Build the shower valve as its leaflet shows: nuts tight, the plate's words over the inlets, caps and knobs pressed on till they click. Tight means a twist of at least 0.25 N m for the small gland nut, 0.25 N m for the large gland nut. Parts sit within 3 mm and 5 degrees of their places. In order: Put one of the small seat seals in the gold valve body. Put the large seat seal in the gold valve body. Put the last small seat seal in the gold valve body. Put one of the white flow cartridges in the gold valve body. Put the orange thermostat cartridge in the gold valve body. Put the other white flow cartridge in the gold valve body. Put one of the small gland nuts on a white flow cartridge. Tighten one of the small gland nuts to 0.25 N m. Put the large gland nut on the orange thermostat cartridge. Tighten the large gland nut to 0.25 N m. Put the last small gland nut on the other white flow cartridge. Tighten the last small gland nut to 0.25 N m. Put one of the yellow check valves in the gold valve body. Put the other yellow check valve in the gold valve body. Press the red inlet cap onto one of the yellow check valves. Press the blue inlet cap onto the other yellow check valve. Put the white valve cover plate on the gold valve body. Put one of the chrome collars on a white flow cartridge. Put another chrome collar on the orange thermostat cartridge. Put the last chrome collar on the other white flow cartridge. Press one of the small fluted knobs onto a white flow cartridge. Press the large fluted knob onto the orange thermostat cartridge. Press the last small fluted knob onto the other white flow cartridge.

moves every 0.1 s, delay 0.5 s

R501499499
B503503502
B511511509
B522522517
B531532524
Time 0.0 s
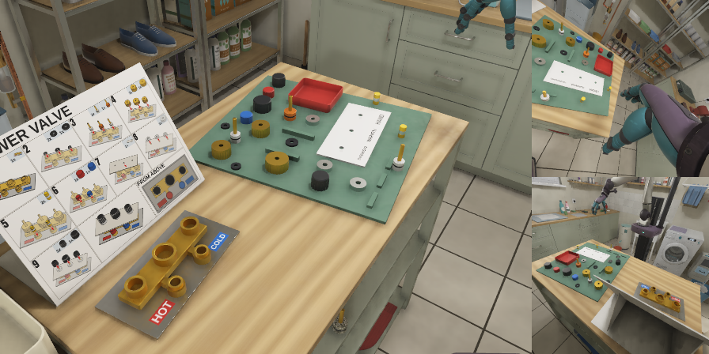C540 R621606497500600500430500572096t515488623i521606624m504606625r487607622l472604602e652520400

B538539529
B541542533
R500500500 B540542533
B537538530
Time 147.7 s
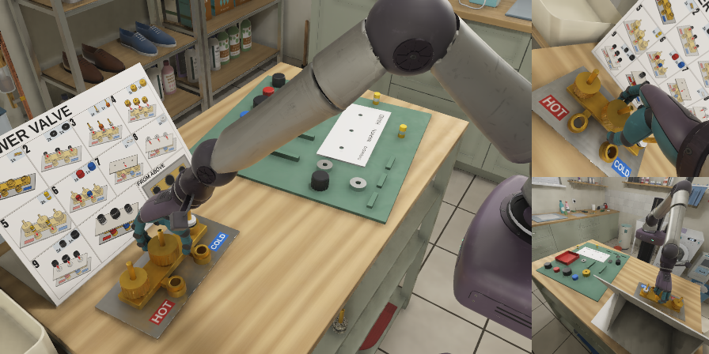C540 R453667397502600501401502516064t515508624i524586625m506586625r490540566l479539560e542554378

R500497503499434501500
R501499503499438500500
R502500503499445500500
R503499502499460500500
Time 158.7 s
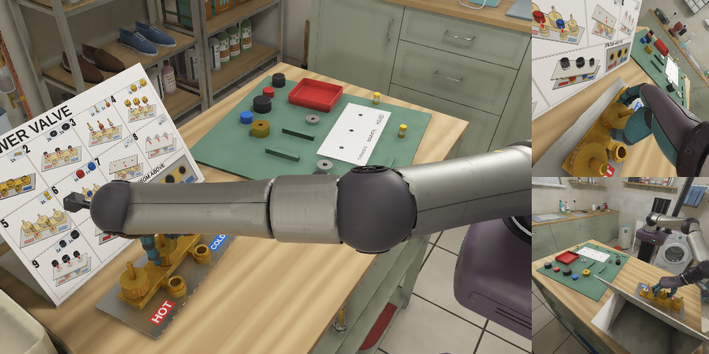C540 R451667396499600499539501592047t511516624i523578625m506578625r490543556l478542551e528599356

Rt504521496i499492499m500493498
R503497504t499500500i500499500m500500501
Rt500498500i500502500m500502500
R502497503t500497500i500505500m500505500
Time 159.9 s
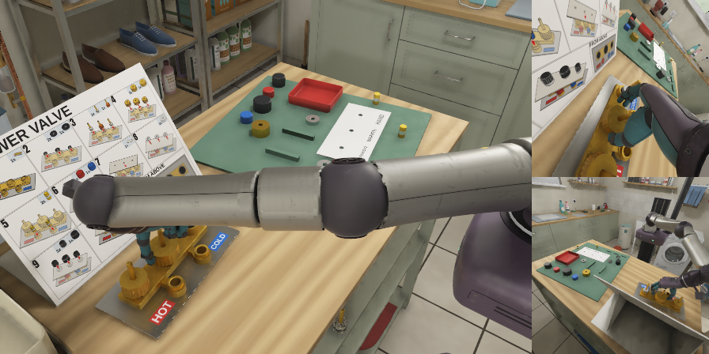C540 R452666398500600500539500592067t514505624i523586625m506586625r490541558l478540553e530595351

R502500499501440501500l500500501
R502500499500445501500r500499501
R502499498500449501500r500499501
R501498498500450501500e505462604
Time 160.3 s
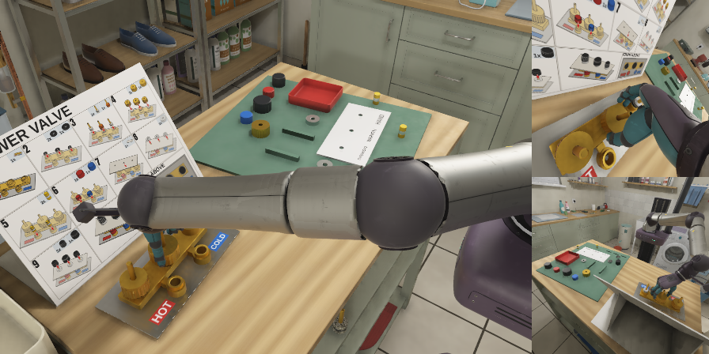C540 R452666398500600499483501598064t515507624i523586625m506586625r490541563l479539558e537584340

R500497498500450501500r500500501e508477613
R500495499499449501500e512494617
R499494499499448502500e514511615
R499494500498448502500e515525603
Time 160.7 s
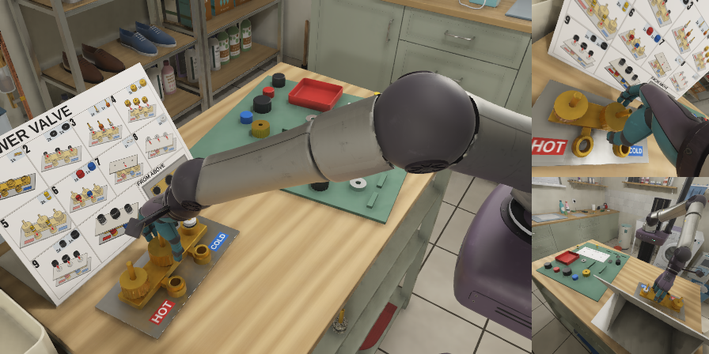C540 R452667398501600500422501563063t515508625i523586625m506586625r490541565l479539559e541563352

R498494501498451502500e511535584
R499494502498457502500
R500496502498472501500
R501497502499486501500
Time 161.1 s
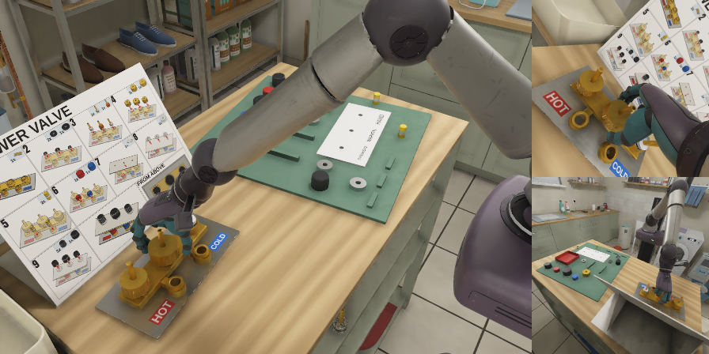C540 R453668397502600501400502509063t515508624i523586625m506586625r490540566l479539560e542554388

hold
hold
hold
R501500501499500500500t500505500i500495500m500495500
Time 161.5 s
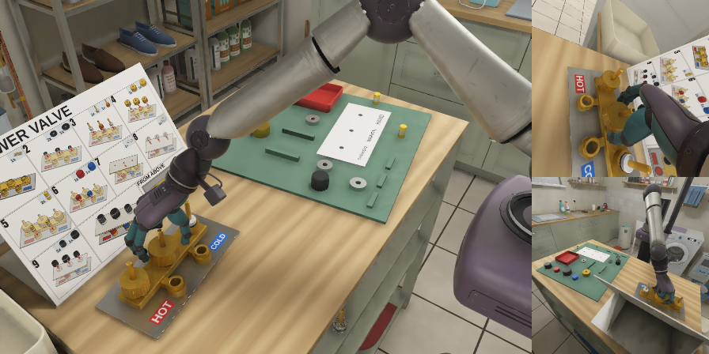C540 R452666397501600501412501452063t515508624i523586625m506586625r490541566l479539560e546562418

R501500500
R501500500i500495500m500495500
Rt500504500i501500500m500495500
Rt500504500i500501500m500495500
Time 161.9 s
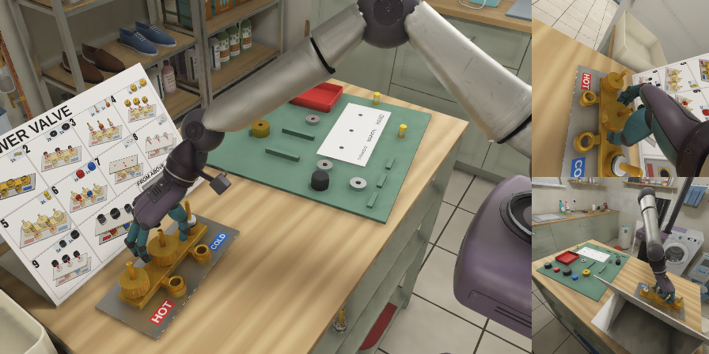C540 R452666397500600501419500442063t515508624i523586625m506586625r490541566l479539560e547566422

Rt500504500i500501500m501500500
Rt500504500
R502499501500502500500t500505499i500497500m500496499
R502499500500512500500t501518496i499489499m500488497r500500498l500501498
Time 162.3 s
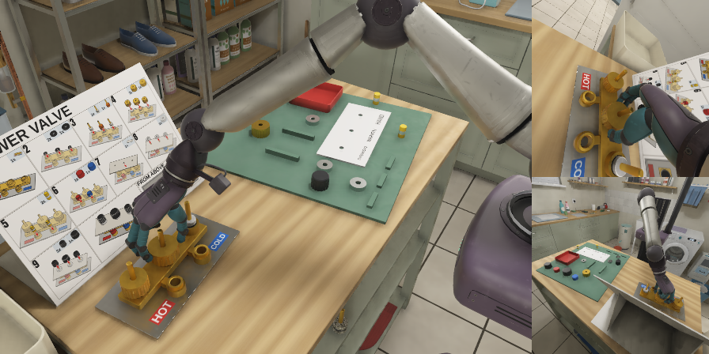C540 R452666397500600500419500442054t515513625i524582625m506581625r490541566l479539560e546566422

R501499499500525500500t502531492i499482498m499481495r500500497l501500497
R502500499500539500500t503535490i498481497m499480494l501501497
R502500500500548499500t504536489i498481497m499479494r500500497l501501497
R502500500501552500500r500500497
R502500501501552500500l500500498e485486388
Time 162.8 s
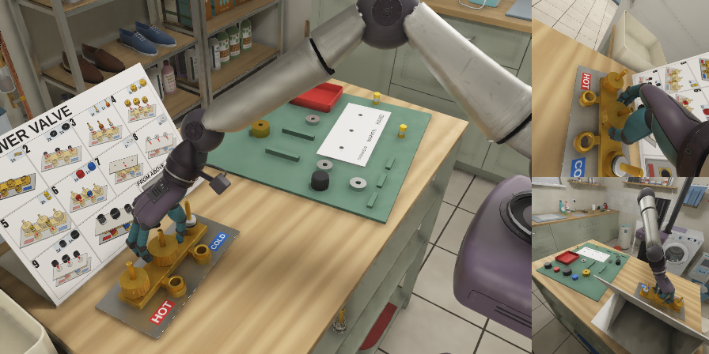C540 R452666397500600500418500442051t515516624i524583625m506581625r490541566l479539560e547566422

R502500501501551500500r500500497l500500498
R501500502501551500500e491522384
R501500502501553500500r500500497l500501498
R501499502502555500500
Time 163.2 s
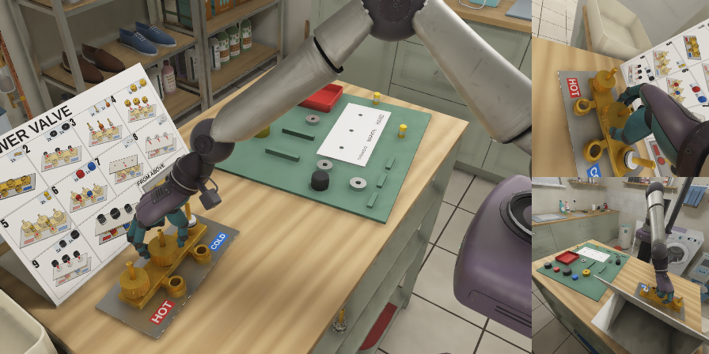C540 R452667397501600499403501477047t514518624i524580625m506579625r490541563l479540556e545557408

R500499501502551500500t502537488m500482495r499501498l500501498
R500498501502544500500
R500498501502536500500
R501499502501533500500i499484497r500501499
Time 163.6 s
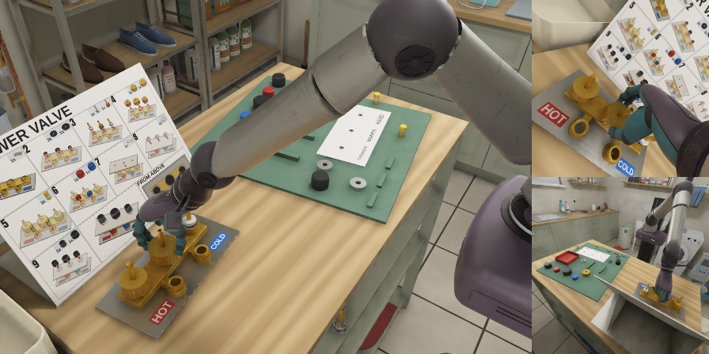C540 R452667397501600498407501538047t516517624i524580625m506578625r491540559l479540554e541555370

R501499502501531499500
R502499503501531499500
R502499503501526499500
Rt509538488r500501499
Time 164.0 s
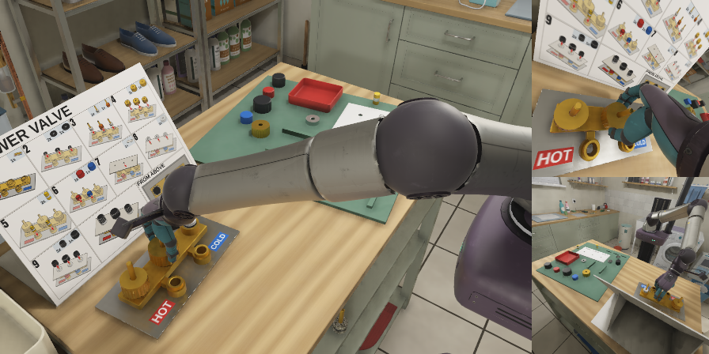C540 R452667397500600499445501583047t515516624i524578625m506577625r490541557l478541552e540572343

R503498503500508500500
Rt512539488i497485497
hold
Rt512539488
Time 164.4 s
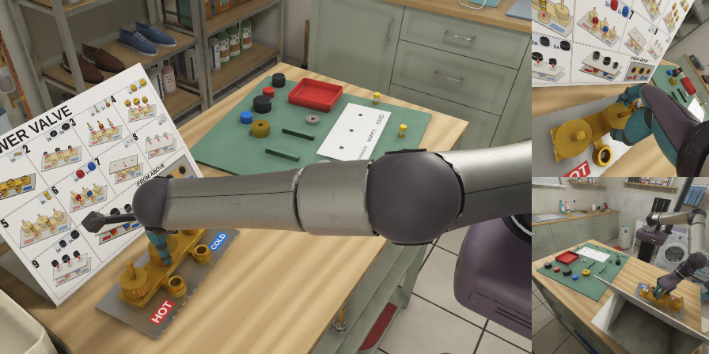C540 R452667396500600500484500599047t511516624i525577625m506577625r490542556l478541551e537585340

R502499503501506500500
R502498503500515500500t513539488
R502498503500518499500
R502498503500514499500
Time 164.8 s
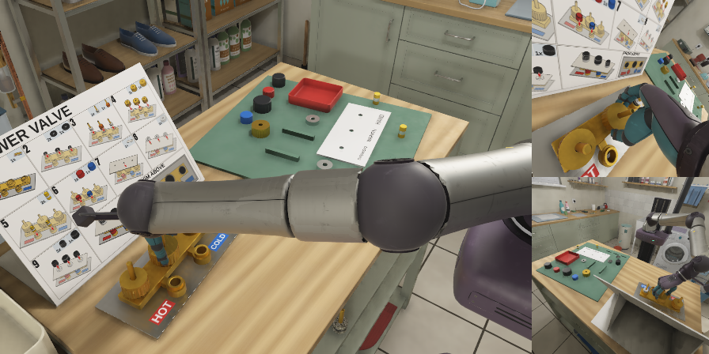C540 R452667396500600499493501600047t511516624i525577625m507577625r490543556l478541551e536586341

hold
Rt515539488i497485497
hold
hold
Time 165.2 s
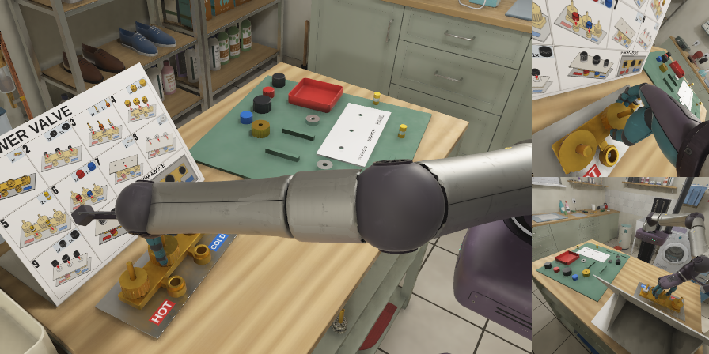C540 R452667396499600499502501600047t511516624i525577625m506577625r490543556l478541551e535588343

Rt508521497i498492499m499491498
R502497503t499500500i500499500m500499500
Rt500498500i500502500m500502500
R502495502t500497500i500505500m500505500
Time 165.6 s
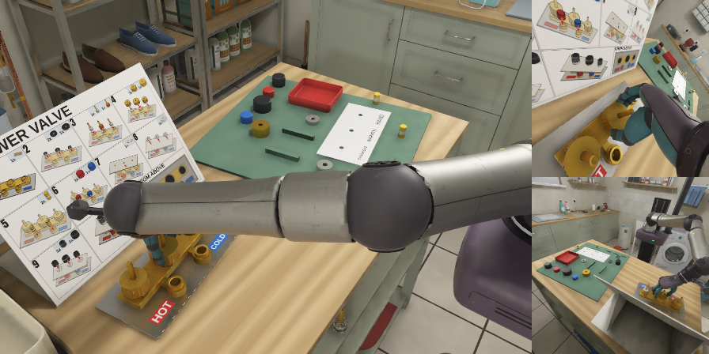C540 R452667396500600499509501600047t511516624i525577625m507577625r490543556l478541551e534589344

R502482501t502491499i500511500m500511500r500499502l500499502
R502465502t504491499i499509500m500508500r500497503l500499504
R503450505t505493500i499505500m500505500r500498506l500499503
R506446511t503499501r500499504l501499505
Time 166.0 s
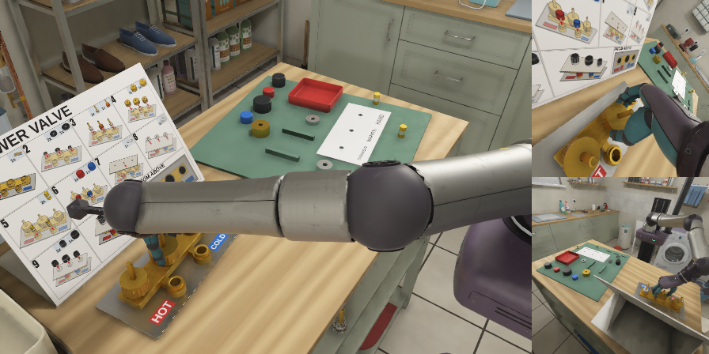C540 R452666397500600499509501600049t510513624i525577625m506577625r490543556l478541551e534589344

R512456526t501502501
R519472542500499500500t500503500r500500502l501499504e505479506
R524491554r500500502l500500502
R526502558500498500500r500500502l500500502
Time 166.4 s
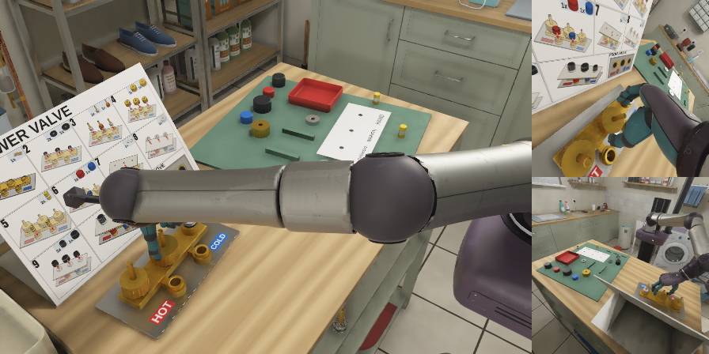C540 R452657398500600500511500599069t513503624i524587625m506587625r490540559l478540554e535584345

R526508559r500500502l500500501
R526510559500498500500r500500502
R527510560r500500502
R527510560501498500500
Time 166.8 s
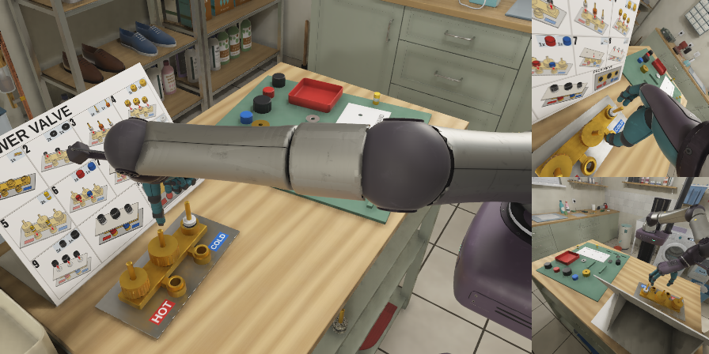C540 R456645407500600499510501599067t515505624i524587625m506587625r490540563l479539558e537577346

R527511560
R526511559
R526510560500499501500
R526510560500498501500
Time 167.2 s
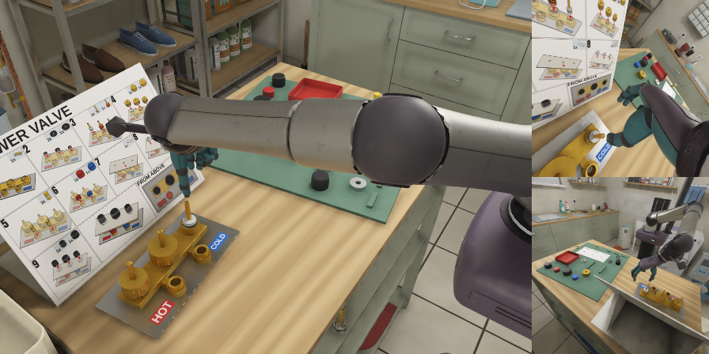C540 R464648428500600499508501600067t515506624i524587625m506587625r490540565l479539560e536573351

R527510560e494502537
R526510559
R526510559500499500500
R526510559500498500500
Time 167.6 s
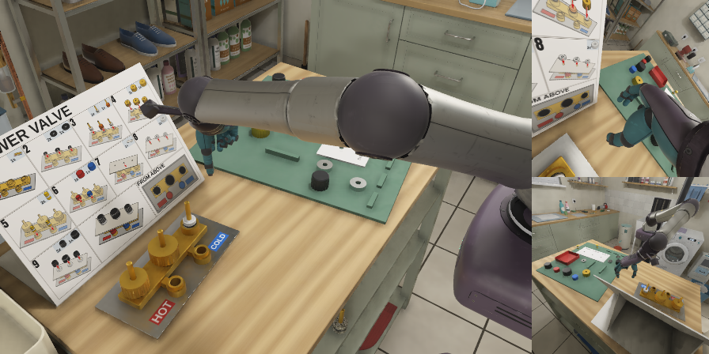C540 R473652449501600500506500600067t515506624i524587625m506587625r490540566l479539560e534571361

R526510560
R526510560501498501500
R526511559
R525511556
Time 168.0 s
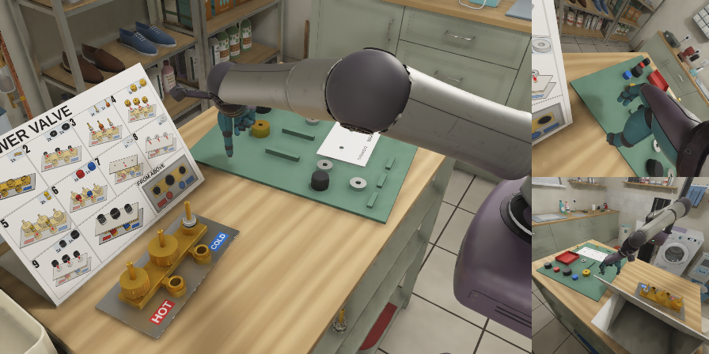C540 R481656470500600499505501600067t515506624i524587625m506587625r490540566l479539560e532571374

R521511546500499500500
R515510533
R509507518
hold
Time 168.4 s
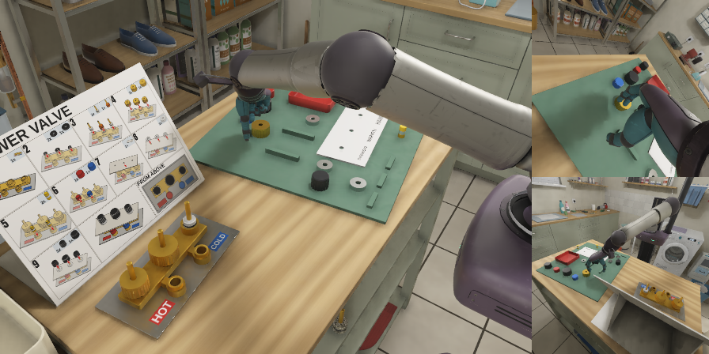C540 R491661493500600500502500600067t515506624i524587625m506587625r490540566l479539560e532573394

hold
hold
R501508499
R501515499501500501500
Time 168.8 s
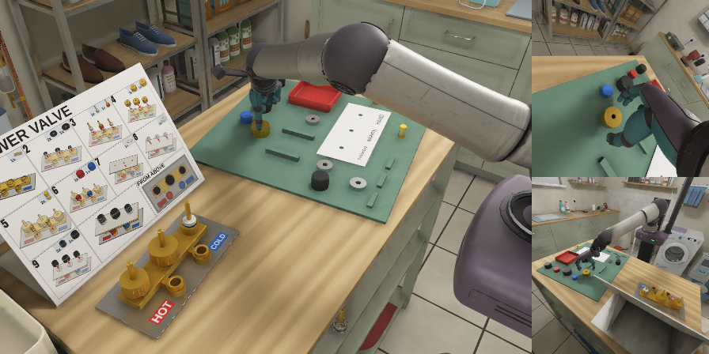C540 R496664507501600499501501600067t515506624i524587625m506587625r490540566l479539560e534576406

R501519499
R501516499
R501510500
hold
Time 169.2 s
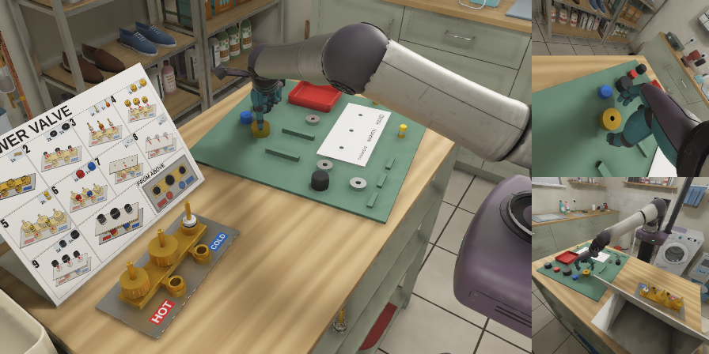C540 R496665507500600500501500600067t515506624i524587625m506587625r490540566l479539560e534576406

hold
hold
Rt500506500i500495500m500495500
R501500500
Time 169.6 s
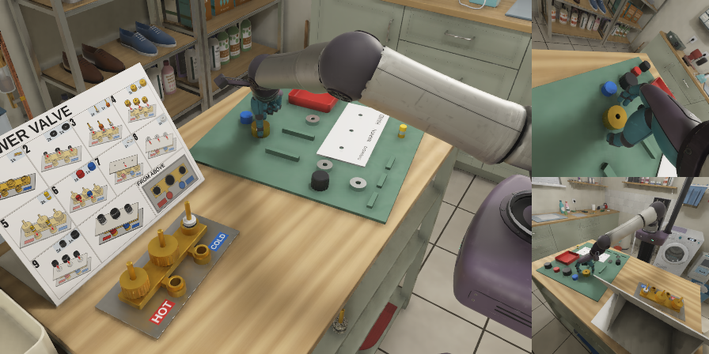C540 R496671507500600500501500600067t515506624i524587625m506587625r490540566l479539560e533579407

Rt500506500i500495500m500495500
Rt500505500i500495500m500495500
Rt500504500i500495500m500495500
Rt500504500i500495500m500495500
Rt500504500i500495500m500495500
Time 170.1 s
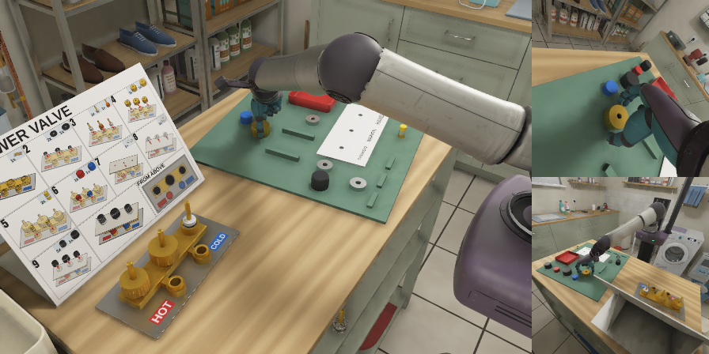C540 R496671507500600500501500600062t515508624i524585625m506585625r490540566l479539560e533580407

Rt500504500i500495500m500495500
Rt500504500i500495500m500495500
Rt500499500i500495500m500500499
Rt501512498i499495499m500494498r500500499l500500499
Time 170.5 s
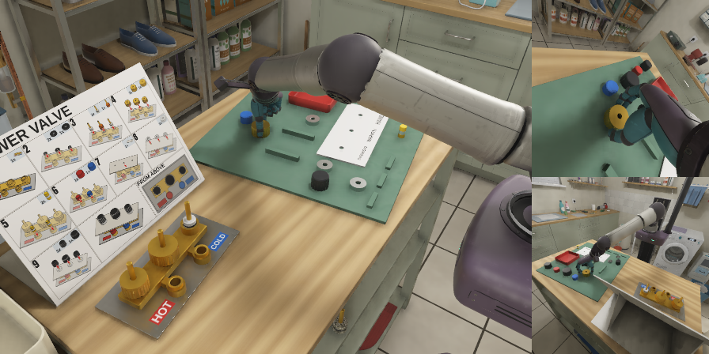C540 R496672507500600500501500600050t515514624i524579625m506579625r490540566l479539560e533580407

R501499498500499500500t502527494i498489497m500488496r500500497l500500497
R500493494500495500500t504538488i498484495m499483494l501500497
R498486489500490500500t503536489i498483496r500500497
R495484483500484500500t503536488i498481495m499481494r500500497l501501498
R492486478500480500500l501501498
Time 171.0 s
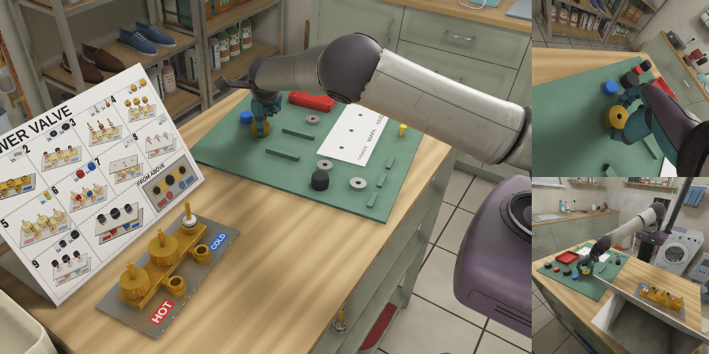C540 R496672507500600500501500600044t515516624i524573626m506575625r490540566l479539560e533580407

R491490475500477500500r500500497l500500498
R491491474500476500500r500500497l500500498
R491491474499476500500
R491491473499476500500t502535488r500501497l500501498
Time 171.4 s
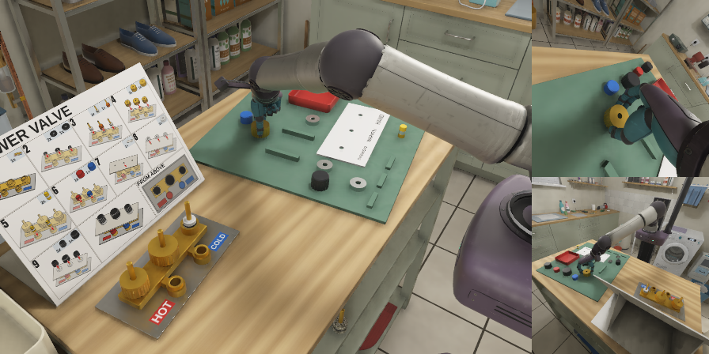C540 R495669504500600500494500600040t515519624i523573625m506574625r490540563l479539557e534575406

R491491474499476501500
R491492473500476501500
R491492474500476501500r499501499l500501499
R490491473500476500500
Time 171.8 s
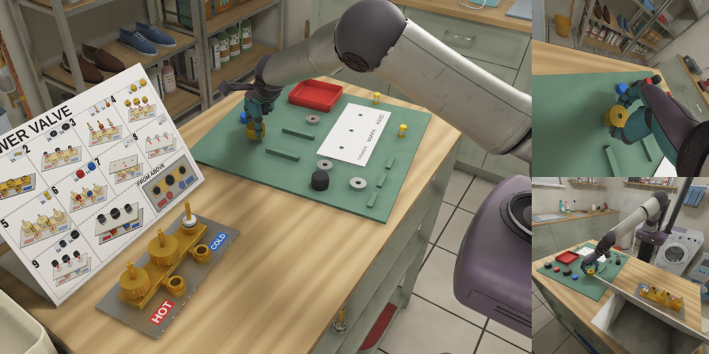C540 R493666497500600501471500596039t516519624i523573625m505574625r491540560l479540554e539566406

R491491474500476500500
R491491473499476500500t502535488r500502499
R491492474499476501500
R491491474499476501500
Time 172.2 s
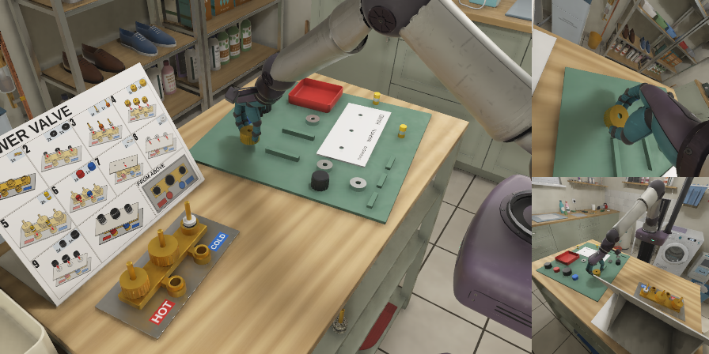C540 R489664488500600500445500583039t515519624i523573625m505574625r491541557l479541552e548556412

R491491474499475501500
R491491473500475501500
R491492474500476501500
R491492473499476500500
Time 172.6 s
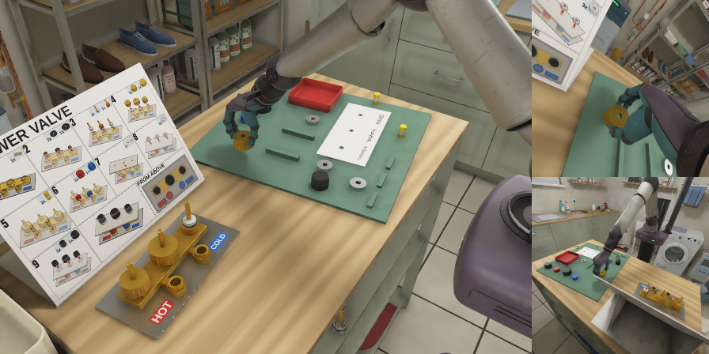C540 R486662478501600500423500564039t515519624i523573625m505574625r490542556l478542551e558550420

R491492474499476500500
R491492474499476500500
R491492474500476501500t501535488
R491492474500476501500
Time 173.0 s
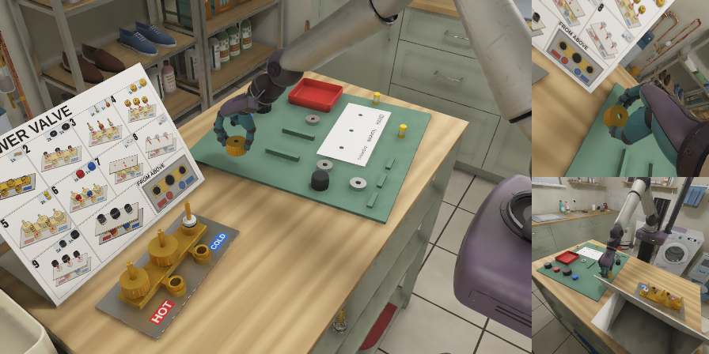C540 R482659468500600500406500535039t515519624i523573625m505574625r490543556l478542551e569549431

R491492473500476500500e501512511
R491493473499476500500e498513509
R491492473499476500500e496514508
R491492473499476500500
